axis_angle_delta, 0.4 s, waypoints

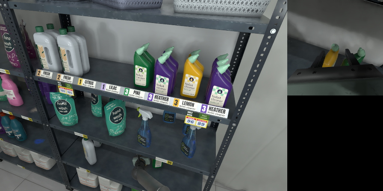R 664 -47 212, 94 15 -29, 24 -92 31, 62. Base. Camera -145 -289 1240, 80 26 -54, 33 -94 3

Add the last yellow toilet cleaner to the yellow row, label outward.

position: 6.0 0.9 -1.9; rotation: 0.26 -0.71 -0.66 0.4
base: 0.0 0.0 0.0
